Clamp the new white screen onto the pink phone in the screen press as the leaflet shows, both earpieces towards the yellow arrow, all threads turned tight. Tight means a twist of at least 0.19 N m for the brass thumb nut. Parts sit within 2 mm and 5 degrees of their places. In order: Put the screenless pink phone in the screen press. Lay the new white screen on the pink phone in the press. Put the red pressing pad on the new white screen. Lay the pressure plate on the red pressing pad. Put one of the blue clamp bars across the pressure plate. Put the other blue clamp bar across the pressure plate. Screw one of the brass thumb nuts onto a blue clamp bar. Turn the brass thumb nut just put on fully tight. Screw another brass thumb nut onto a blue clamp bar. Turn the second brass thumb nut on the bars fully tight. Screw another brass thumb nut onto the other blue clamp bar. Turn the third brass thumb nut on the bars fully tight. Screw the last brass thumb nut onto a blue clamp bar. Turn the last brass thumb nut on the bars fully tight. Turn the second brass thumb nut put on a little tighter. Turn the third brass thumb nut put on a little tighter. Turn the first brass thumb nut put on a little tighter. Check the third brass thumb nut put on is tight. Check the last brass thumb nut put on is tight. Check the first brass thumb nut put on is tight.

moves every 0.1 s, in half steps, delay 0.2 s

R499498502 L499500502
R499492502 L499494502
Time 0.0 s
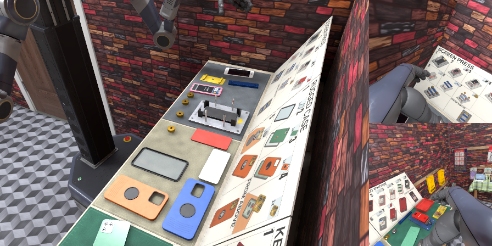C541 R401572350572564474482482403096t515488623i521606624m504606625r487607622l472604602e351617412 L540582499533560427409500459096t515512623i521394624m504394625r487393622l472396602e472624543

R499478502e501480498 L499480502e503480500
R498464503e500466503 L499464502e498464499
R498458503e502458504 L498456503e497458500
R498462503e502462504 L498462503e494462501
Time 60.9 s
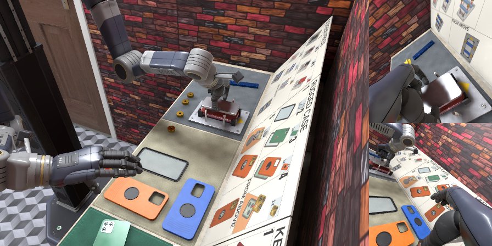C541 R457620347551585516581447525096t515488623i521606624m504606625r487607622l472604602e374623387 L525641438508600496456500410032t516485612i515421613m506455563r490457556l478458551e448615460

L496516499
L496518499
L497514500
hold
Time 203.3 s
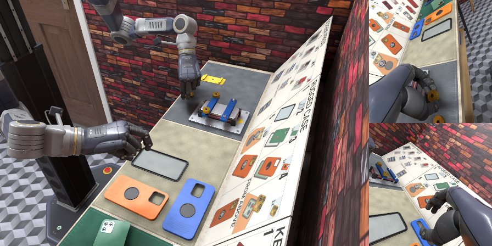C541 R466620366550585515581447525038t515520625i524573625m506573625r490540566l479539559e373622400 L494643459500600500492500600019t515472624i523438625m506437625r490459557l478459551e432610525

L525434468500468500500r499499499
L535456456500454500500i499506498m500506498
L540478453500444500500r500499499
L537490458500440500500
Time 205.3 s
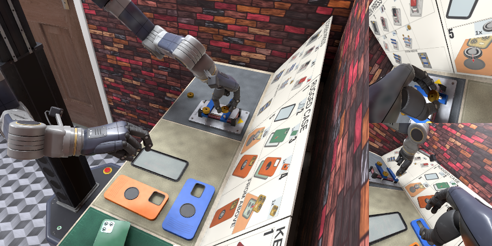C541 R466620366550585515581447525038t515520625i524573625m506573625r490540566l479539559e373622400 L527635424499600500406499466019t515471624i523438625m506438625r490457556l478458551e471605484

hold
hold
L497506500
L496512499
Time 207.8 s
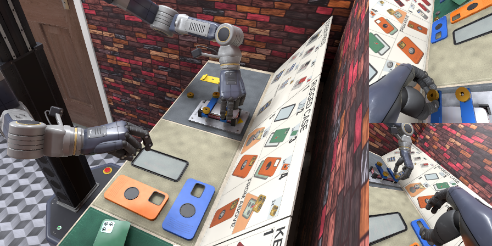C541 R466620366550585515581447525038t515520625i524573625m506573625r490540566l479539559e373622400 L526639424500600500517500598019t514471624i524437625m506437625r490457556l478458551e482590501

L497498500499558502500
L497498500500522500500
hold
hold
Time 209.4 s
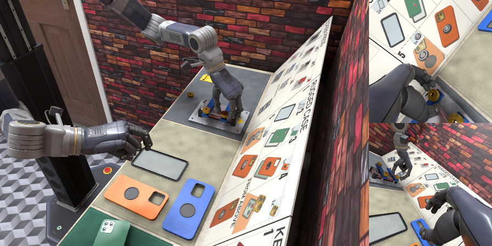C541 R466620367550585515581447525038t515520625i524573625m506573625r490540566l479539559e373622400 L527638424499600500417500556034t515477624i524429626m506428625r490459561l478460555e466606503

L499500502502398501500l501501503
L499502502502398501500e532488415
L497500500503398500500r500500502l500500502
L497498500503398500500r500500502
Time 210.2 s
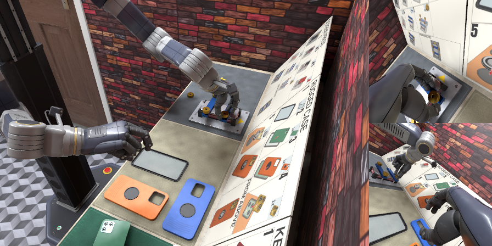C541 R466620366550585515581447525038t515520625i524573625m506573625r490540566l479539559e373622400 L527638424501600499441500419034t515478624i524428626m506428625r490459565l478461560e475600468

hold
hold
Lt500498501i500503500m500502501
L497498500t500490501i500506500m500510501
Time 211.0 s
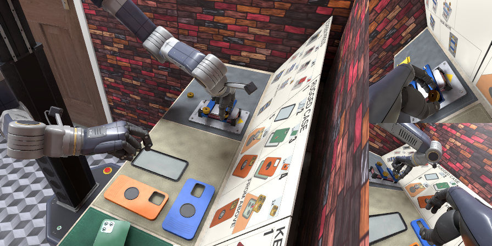C541 R466620366550585515581447525038t515520625i524573625m506573625r490540566l479539559e373622400 L526638424499600500458500409022t515472625i524434626m506436626r490460566l479461560e475598465

L500500503500504500500t501486496i499505498m500506497r500500497l501500497
L500498503500536500500t501482495i499507498m500507497
L500498503498578499500t501482494r500500497
L500498503498602499500t502482494m500507497r500500497l501499497e484532593
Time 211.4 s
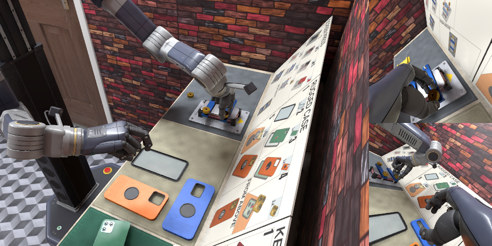C541 R466620366550585516581447525038t515520625i524573625m506573625r490540566l479539559e373623400 L526638424499600500454500411019t515471625i524436625m506437625r490460564l479461558e474600468

L500498503501610498500
L500498503501610498500r500500497e474524597
L502498501498608499500i499507498r500500497l500500498
L500498500497610500500l500500498e474506587
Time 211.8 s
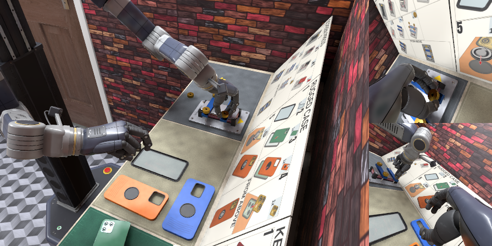C541 R466620366551585516581447525038t515520625i524573625m506573625r490540566l479539559e373622400 L526638424499600501406500467018t515470624i524436625m506438625r490460561l479460555e470606488

L500498500498610499500t501482494m500506498r500499497l500500498
L498498499498606499500l500499498
L498498499498602499500e518466554
L498498499498598499500
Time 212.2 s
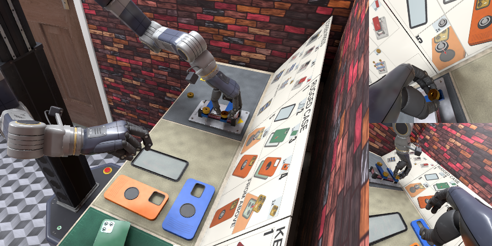C541 R466620367550585515581447525038t515520625i524573625m506573625r490540566l479539559e373622400 L526639424499600501411499545018t515470624i524436625m506438625r490460558l479460553e466605504

L498498499499596502500r499499499l500499499
L496498499499596502500
L496498499497596500500
L496498499498598499500i499509497m500507497r500498499
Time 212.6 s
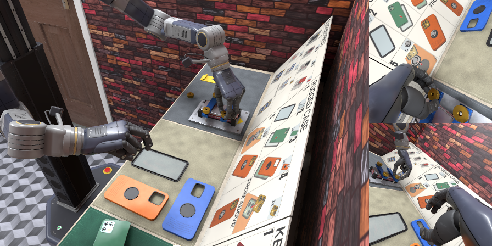C541 R466620367550585515581447525038t515520625i524573625m506573625r490540566l479539559e373623400 L527639424499600501465499594018t515469624i524435625m506437625r490459556l478459551e474596509

L496498499500604500500
L494498498499598502500
L494496498497558500500t502482494m500509497
L496496499498520499500t502481494
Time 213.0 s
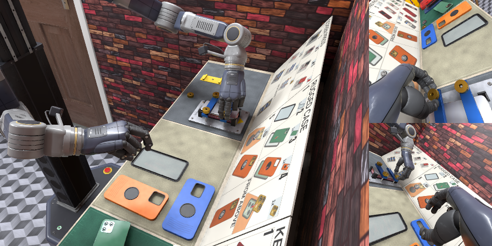C541 R466620366550585515581447525038t515520625i524573625m506573625r490540566l479539559e373623400 L527639424500600501529499596018t514469624i524436625m506437625r490457556l478459551e483589501

L494496501t502479493
hold
L496498499500488500500t502485496i499506499m500506498
L496498499503448500500t501496499i500502499m500502499e478520546
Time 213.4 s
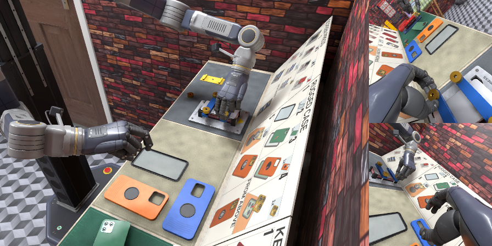C541 R466620367550585515581447525038t515520625i524573625m506573625r490540566l479539559e373623400 L527638424500600499553501585018t514470624i524436625m506437625r490457555l478459551e486585494

L496498502503412500500t501501500i500499500m500499500
L496498502501398498500t501502500i500497500m500498500
L499500502498398499500t501503500i500496500m500497500
L500500500498402499500t500505500i500495500m500496499
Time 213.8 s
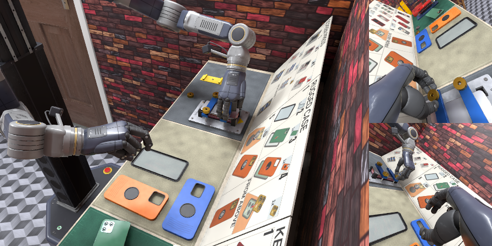C541 R466620366550585515581447525038t515520625i524573625m506573625r490540566l479539559e373623400 L526638424499600501512499599021t513471624i524436625m506435626r490457555l478459551e479592506

L498498499498404499500t500506500i500494500m500494499r500501502l501502503
L500496497500404497500t501504500i500497501m500495500r500502506l500502505e469532495
L498496499500404497500r500502504l500501504
L498496499501400498500t501501500i499500500r500501506l500501503
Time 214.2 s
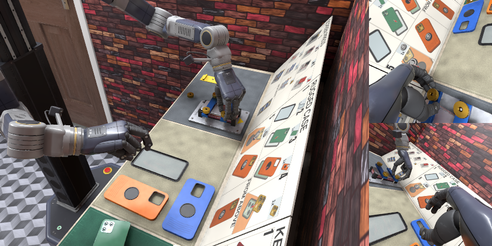C541 R466620367550585515581447525038t515520625i524573625m506573625r490540566l479539559e373623400 L526639424499600500442499581032t514476624i524430625m506430625r490458557l479460552e469600509

L498498499501396498500r500501505
L500498500501392498500m500501500l500500502e514510424
L500498500501390498500l501500502
L500496500501392498500r500500502
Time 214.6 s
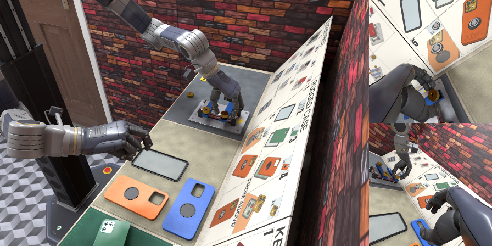C541 R466620366550585515581447525038t515520625i524573625m506573625r490540566l479539559e373622400 L526639424499600499402499519034t515478624i523429625m506428625r490460564l478461556e468606497

L497498500503392500500l501500502e530478401
L497498500502392501500l500500502
L497498500502392501500
L496498499502412501500
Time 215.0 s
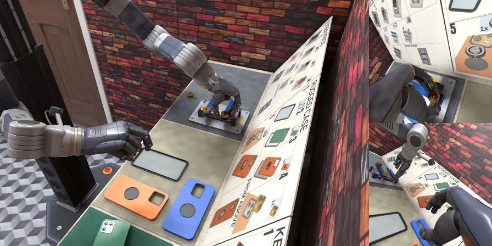C541 R466620366550585515581447525038t515520625i524573625m506573625r490540566l479539559e373622400 L527638424500600499414500449034t515478624i523429625m506429625r490460566l479461558e472604481

L496498499503456500500
L496498502501488498500
L498498503
hold
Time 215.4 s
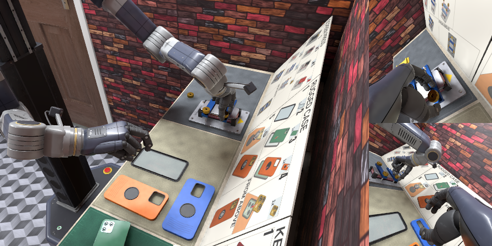C541 R466620366550585515581447525038t515520625i524573625m506573625r490540566l479539559e373622400 L526638424500600500458500409034t515478624i523429625m506429625r490460566l479461559e475598465

hold
Lt500497500i500502500m500503500
Lt500490500i500510500m500505500
Lm500505500
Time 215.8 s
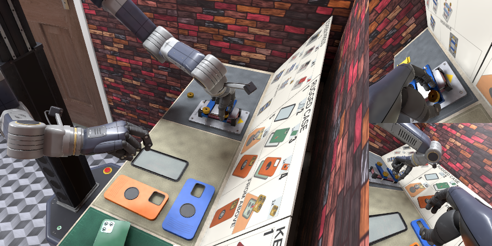C541 R466620366550585515581447525038t515520625i524573625m506573625r490540566l479539559e373622400 L526638424500600500458500409033t515477624i523429625m506429625r490460566l479461559e475598465

Lt500496500i500504500m500505500
Lt500502500m500505500
Lt500494498i500503499m500502499r500500499
Lt502481495i499510498m500506497r500500497l500500498
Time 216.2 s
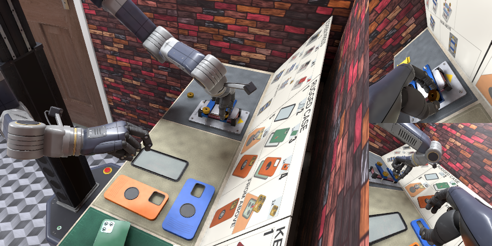C541 R466620366550585515581447525038t515520625i524573625m506573625r490540566l479539559e373622400 L526638424500600500458500409022t515473625i524436625m506436625r490460566l479461559e475598465

Lt502476492i499511497m500507496l501500497
L499498502500504500500t502481495i499508498m500506498r500500497
L500498503500540500500t501481494i498509497m500506498r500500497l501499497e501510537
L500498503500584500500r500500497
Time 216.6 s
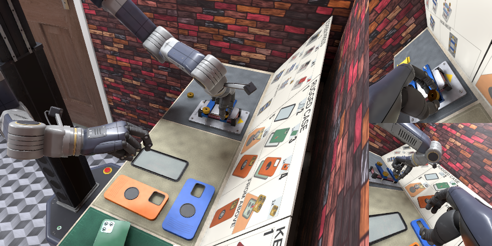C541 R466620366550585516581447525038t515520625i524573625m506573625r490540566l479539559e373622400 L526638424500600500457500410018t515470624i524437625m506437624r490460563l479461557e475598465

L499498504500604500500t502481494r500500497l500500498
L499500504500608500500t503480493i499510497r500500497l500500498e479528600
L500500503500608500500l500500498
L499498502500610500500t502481494i499509497r500499497l500499498e474512594
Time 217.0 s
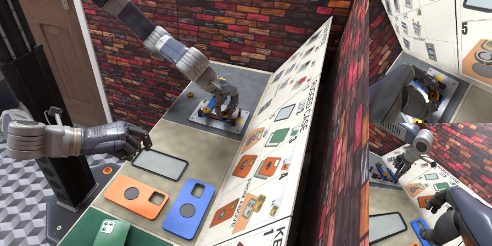C541 R466620366550585516581447525038t515520625i524573625m506573625r490540566l479539559e373622400 L526638424500600500414500450018t515471624i523437625m506437624r490460560l479460555e473603478

L499498502500610500500l500499498
L499500502497608500500t501482495e487490578
L499498502497604500500t501483495m500505498r499499499l500499499
L497498500498602499500l500499499
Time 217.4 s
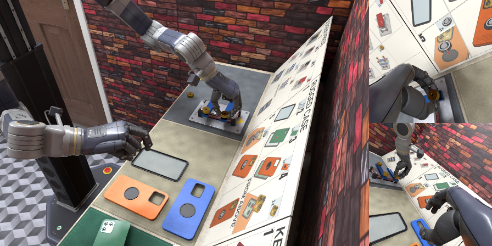C541 R466620366550585516581447525038t515520625i524573625m506573625r490540566l479539559e373622400 L526638424499600501408499538018t515470624i524437625m506437625r490459557l479459552e467605502

L497500500500600500500r499499499
L499500502499596502500
L499500502499594502500
L499500502499596502500t502485495r500498499
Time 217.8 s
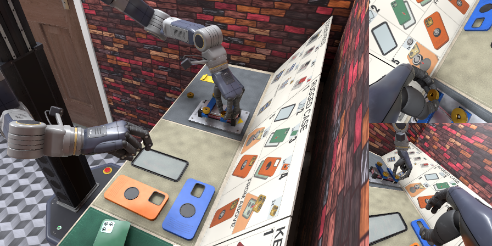C541 R466620366550585515581447525038t515520625i524573625m506573625r490540566l479539559e373623400 L526639424500600501458499591018t515470624i524437625m507436625r490458556l478458551e473597510

L497500500499600502500
L497498500497604500500
L497498500497594500500t503484495i498510497e552450426
L497496500497554500500t503482494i498511496m499507497
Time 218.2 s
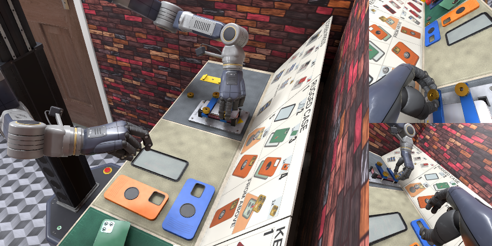C541 R466620366550585515581447525038t515520625i524573625m506573625r490540566l479539559e373623400 L526639424500600501531499595018t515470624i524437625m507436625r490457556l478458551e483588501

L496496499500518500500
Lt502488497i498508498m500504499
Lt502487497i498508498m500504499
L497498500500486500500t502491498i499505499m500503499
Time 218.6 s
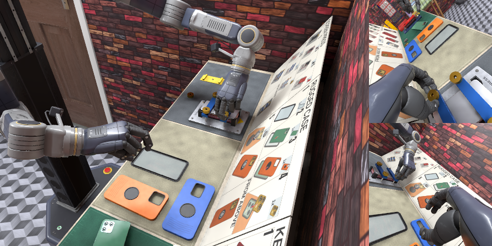C541 R466620366550585515581447525038t515520625i524573625m506573625r490540566l479539559e373622400 L526638424500600500553500585018t515470624i524437625m506437624r490457556l478458551e487584495

L497500500500446500500t501498499i500502499m500501499
L499500502501410498500t500501500i501499500m500499500
L497500500500398500500t501502500i500497500m500498500
L499498502500400500500t501503500i500496500m500497500e444550539
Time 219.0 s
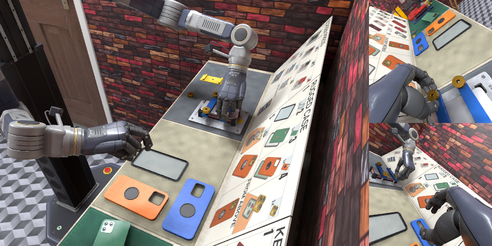C541 R466620366550585515581447525038t515520625i524573625m506573625r490540566l479539559e373622400 L526639424500600501519499598020t514471624i524437625m506435625r490457556l478458551e481590503

L500498500500404500500t501505500i500494500m500495500r500501501l500500501
L500498497498406499500t500505500i500494500m500494500r500502504l500502504
L498498499498404499500m500496500r500501503l500501503
L497498500500402500500i499498500r500502506l501502505
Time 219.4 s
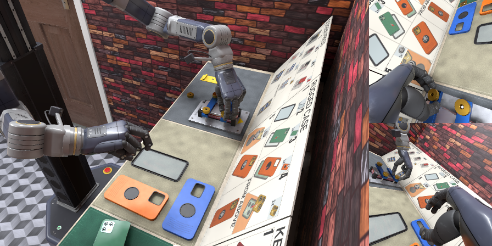C541 R466620366550585515581447525038t515520625i524573625m506573625r490540566l479539559e373622400 L526639424500600500448500586030t515476624i524430625m506430625r490458557l478459552e470600509

L498498499502400501500t500501500r500501504l501500503
L498500499503396500500r500500504l500500503
L499502502503392500500r500499503l500500502e518506425
L499502502503390500500r500500502
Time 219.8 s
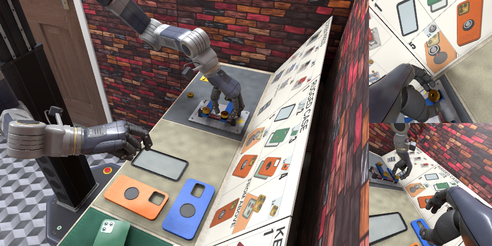C541 R466620366550585515581447525038t515520625i524573625m506573625r490540566l479539559e373622400 L526638424500600499404500527034t515477624i523428625m506428625r490459563l478460557e466607499

L499500502503390500500r500500502l501500501
L497500500502392501500l501500501e534474402
L496498499502392501500r500501501
L497498500502390501500r500501501
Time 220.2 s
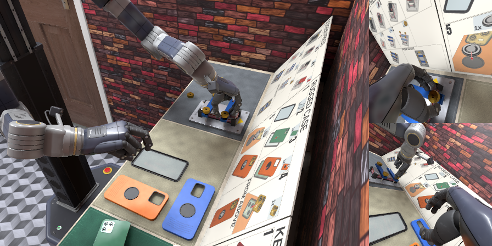C541 R466620366550585515581447525038t515520625i524573625m506573625r490540566l479539559e373622400 L527639424500600499415500448034t515477624i523428625m506428625r490459565l479460558e472604481

L494498501503416502500l500501501
L493498500502460501500
hold
hold
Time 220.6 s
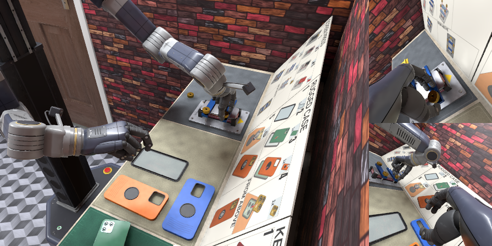C541 R466620366550585515581447525038t515520625i524573625m506573625r490540566l479539559e373623400 L527638424500600500458500409034t515478624i523428625m506428625r490460566l479461559e475599465

hold
hold
Lt500496500i500504500m500503500
Lt500490500i500510500m500510500
Lt501492498i500504499m500503499r500500499l500500499
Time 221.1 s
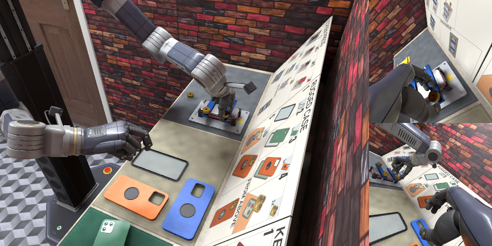C541 R466620366550585515581447525038t515520625i524573625m506573625r490540566l479539559e373623400 L526638424500600500458500409034t515478624i523428625m506428625r490460566l479461560e474599465

Lt500499500i500502500m500501500r500499500l501500500
Lt500498499i500501499m501500500r500499500
Lt501485496i499509498m500508498r500500499l500499499
Lt503472490i498515496m499514495r500500497l500500497
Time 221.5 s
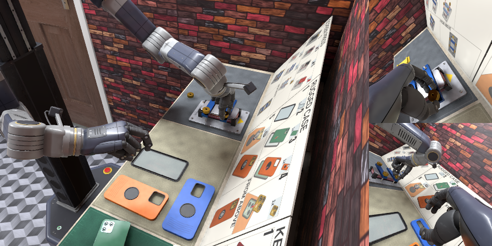C541 R466620366550585515581447525038t515520625i524573625m506573625r490540566l479539559e373623400 L526638424500600500458500409024t515473624i523434625m506433624r490460566l479461559e474599465

L499498502t504466486i498517495m499515494
L499498502500508500500r500500497l501500497
L500498503500544500500t503468487i498516494r500500497e500512539
L500498503500586500500t503471488i497515494m500511495l501499498
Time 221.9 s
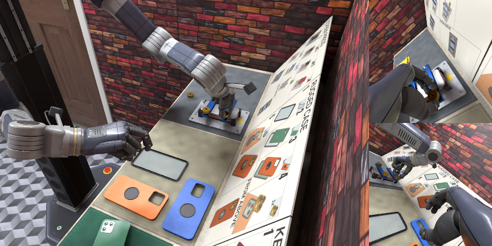C541 R466620366550585516581447525038t515520625i524573625m506573625r490540566l479539559e373623400 L526638424500600500458500409017t515470624i524437625m506438624r490460563l479461557e474599465

L500498503500604500500t503473490i498513495m500510496r500500497l500499498
L500498503500608500500t503476491i498511496m500508497l500500498e476528598
L500500503500610500500t503478493i498510497m500507498r500499497l500500498
L499500502500610500500t503480494i498509498m500506498r500499497l500499498e470516591
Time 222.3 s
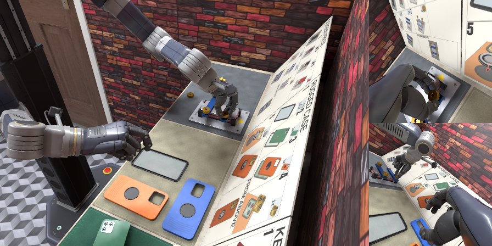C541 R466620366550585516581447525038t515520625i524573625m506573625r490540566l479539559e373622400 L526638424500600500418500443017t515470624i524438625m506438624r490460560l479460554e472604478

L499498502498608499500t502482494i498508497
L499500502498608499500t502483495m499505498r500499498l500499499e488492577
L500500500498606499500t501485495i499508497l500499499
L500498500498602499500t501483494i499510497r499499499
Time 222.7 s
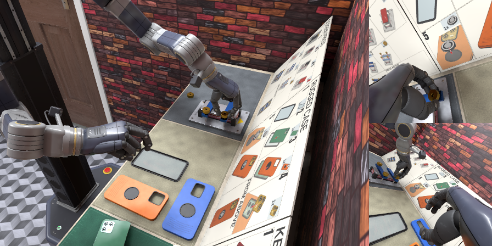C541 R466620366550585516581447525038t515520625i524573625m506573625r490540566l479539559e373623400 L526638424499600501405499530018t515470624i524437625m507437624r490459557l479459552e466606502

L497500500499600502500t501481494m500507498r499499499
L499500502499598502500t502479493i498511497m500507497
L499500502499598502500i498512496m500508497
L497500500499600502500
